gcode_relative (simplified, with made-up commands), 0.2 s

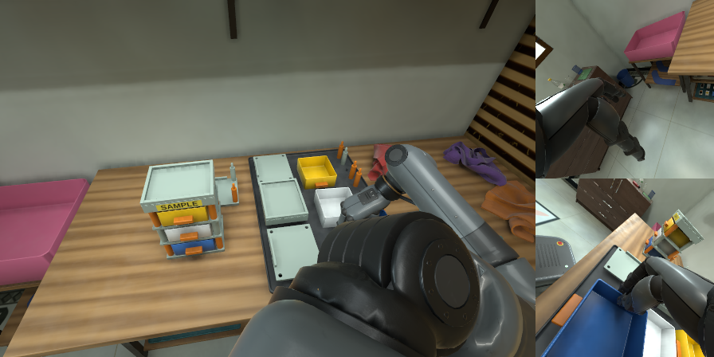R 95 -535 99, -1 -1 -100, 79 62 -1, 0, tips 17 39 123, 24 52 125, 6 52 124, -13 41 58. L 427 269 244, 0 0 -100, -100 0 0, 96, tips 17 13 122, 29 -106 123, 6 -107 125, -18 -107 121. Base. Head -61 42. Camera 91 -73 654, 36 -65 -67, -87 -49 0

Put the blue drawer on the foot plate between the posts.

T1 G91 G1 X17.4 Y-8.5 Z27.7
T1 M100 (ring) -0.1 0.8 -1.4
